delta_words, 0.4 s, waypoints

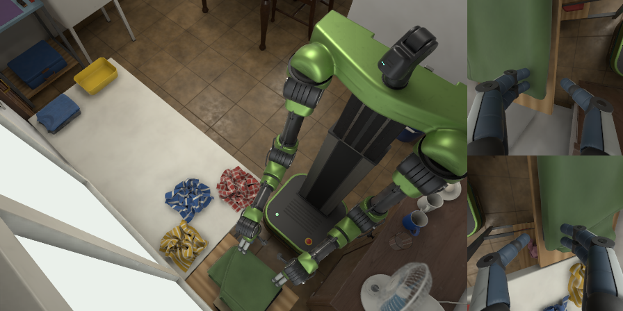R 17 1518 239, -17 91 -38, -59 -41 -70, 48, tips 0 -33 146, 12 32 147, -12 32 147. L 160 1519 105, -37 91 -19, 66 41 63, 48, tips 0 34 146, 12 -32 147, -12 -32 147. Base. Camera 1827, -3 91 42, 100 3 0

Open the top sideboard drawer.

R right 17 up 17 away 18 tipnear 1 tipleft 1 open 5t500497500i500503500m500503500 L right 17 up 17 away 17 tipnear 1 tipleft 1 open 5t500503500i500497500m500497500 B500500500
